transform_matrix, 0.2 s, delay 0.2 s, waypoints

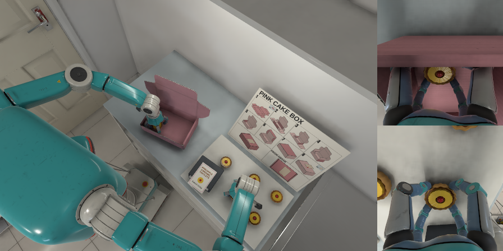R 330 -584 878, 0 -1 -100, -57 82 -1, 47, tips 0 -30 122, 30 0 122, 0 31 123, -30 0 122. L 430 -81 867, 0 -1 -100, 65 76 0, 60, tips 0 36 123, 37 0 123, 0 -37 123, -37 0 123. Base. Camera 115 -464 1886, 36 22 -91, 53 -85 0
right matrix: -0.824 -0.567 -0.004 0.330 -0.567 0.824 -0.010 -0.584 0.009 -0.006 -1.000 0.878; gripper: 0.047; thumb: 0.000 -0.030 0.122; index: 0.030 0.000 0.122; middle: 0.000 0.031 0.123; ring: -0.030 0.000 0.122
left matrix: -0.764 0.645 0.005 0.430 0.645 0.764 -0.006 -0.081 -0.008 -0.002 -1.000 0.867; gripper: 0.060; thumb: 0.000 0.036 0.123; index: 0.037 0.000 0.123; middle: 0.000 -0.037 0.123; ring: -0.037 0.000 0.123
base: 0.000 0.000 0.000

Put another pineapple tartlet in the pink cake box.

right matrix: -0.824 -0.567 -0.005 0.330 -0.567 0.824 -0.010 -0.584 0.009 -0.005 -1.000 0.878; gripper: 0.033; thumb: 0.000 -0.024 0.121; index: 0.020 0.000 0.119; middle: 0.000 0.021 0.120; ring: -0.020 0.000 0.119
left matrix: -0.764 0.645 0.006 0.430 0.645 0.764 -0.011 -0.081 -0.011 -0.005 -1.000 0.881; gripper: 0.061; thumb: 0.000 0.037 0.123; index: 0.037 0.000 0.124
base: -0.001 0.000 -0.001
